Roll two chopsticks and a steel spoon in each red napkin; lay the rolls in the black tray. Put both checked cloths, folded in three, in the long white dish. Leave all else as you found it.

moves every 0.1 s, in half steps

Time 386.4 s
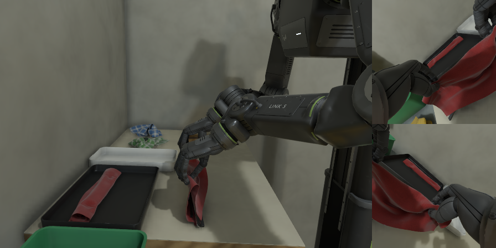C514 R504567436485599498401486506005t512534602i517551605m503551604r489547602l477549592e580533497 L504567396485599504599515495000t514462602i518451605m504452604r489456602l477454592e565509326

R499510510499498488500 L499510510499500488500
R499512508499498488500 L499510510499502488500
R499512508499500490500 L499510510499502488500
R499510508499500490500 L499512508499502488500
R499510508499500490500 L499512508499500490500
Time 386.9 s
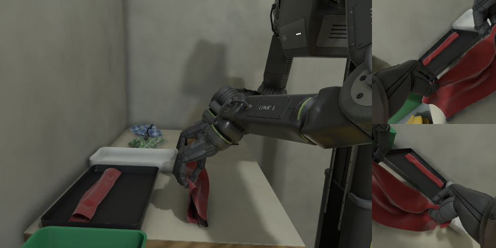C514 R504570437493600497400493505005t512534602i517551605m503551604r489547602l477549592e579533497 L503570397493600504600507494000t514462602i518451605m504452604r489456602l477454592e562511327

R497510510499500490500 L497510508499500490500
R497510510499500490500 L499510510499500490500
R497512510499500490500 L497510508499500490500
R499512508499500490500 L497510508499500492500
R499512508499500492500 L497510508499500492500
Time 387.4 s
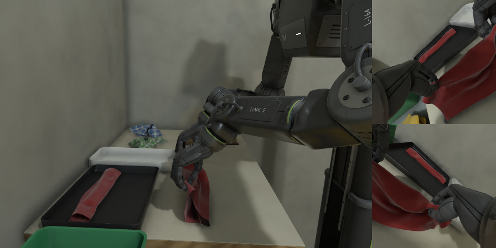C514 R503573439501600497400501505005t512534602i517551605m503551604r489547602l477549592e577533497 L503572399501600504600499494000t514462602i518451605m504452604r489456602l477454592e560512330

R499510508499500492500 L499512510499500494500
R497510510 L499512508499500494500
R497512508500500496500 L499512508
R497512508500500496500 L497510508500500496500
R499512508 L499510508500500496500
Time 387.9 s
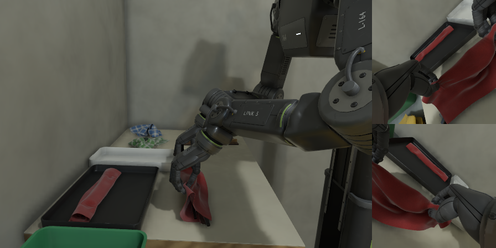C514 R502576440505600497400506505005t512534602i517551605m503551604r489547602l477549592e575533497 L502575400505600503600495494000t514462602i518451605m504452604r489456602l477454592e558513332

R499512508499500496500 L499510508
R499512508 L499512508499500496500
R499512508500498496500 L497512508
R499512508 L497512508
R499512506500500498500 L499512506500500498500
